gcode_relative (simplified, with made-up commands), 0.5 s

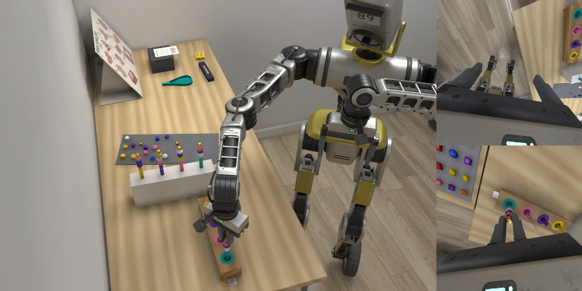R 614 -299 153, 0 0 -100, -36 -93 0, 15. L 402 -33 340, 0 0 -100, 0 -100 0, 110. Base. Camera 1224 -125 1113, -69 -21 -69, -28 96 -2

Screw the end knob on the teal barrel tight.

T1 G91 G1 X0.0 Y0.0 Z0.6 A-0.1 B0.0 C-11.8 S8.2
